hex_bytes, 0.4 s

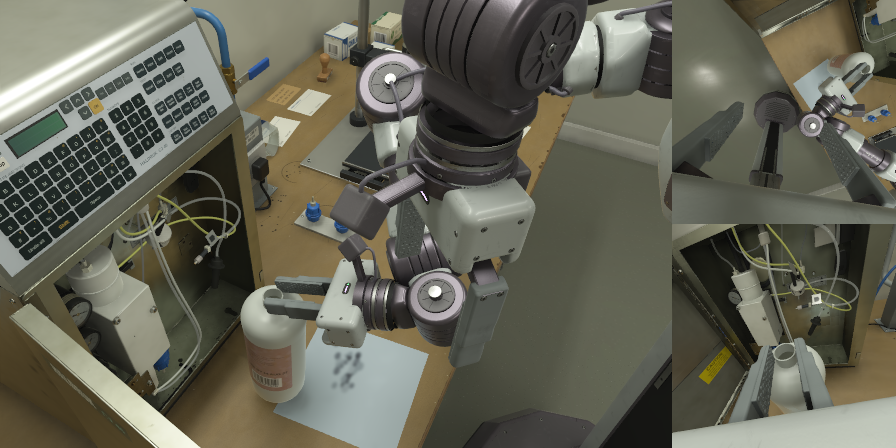R -83 578 459, -93 24 29, 30 1 96, 27. L 83 352 282, 0 100 0, -28 0 96, 104. Camera 817, 0 70 72, 100 -1 0

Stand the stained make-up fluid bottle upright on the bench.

742921626B588D5766FEC7FD802800800800800000
